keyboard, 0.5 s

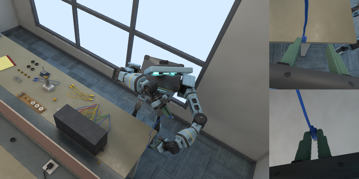R 344 1012 758, 61 51 -61, 71 0 71, 13. L 335 1422 772, -49 72 49, 71 -1 71, 50. Base. Camera 1568, 9 72 68, 99 -12 0

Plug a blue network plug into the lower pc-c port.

R> x13 B -37 -69 -12.9
